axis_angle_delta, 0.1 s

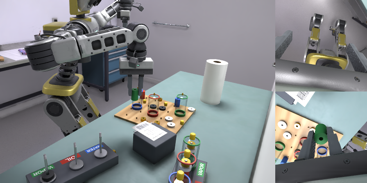R 318 -418 162, 0 0 -100, -99 -12 0, 24. L 255 115 287, 0 0 -100, 0 -100 0, 110. Base. Camera 311 -1145 476, 2 92 -39, 100 0 5

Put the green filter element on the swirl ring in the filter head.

right position: -3.1 -4.3 0.2; rotation: -0.24 0.50 0.83 0.6; gripper: 1.6
left rotation: 0.65 -0.76 -0.10 0.1
base: 0.0 0.0 0.0
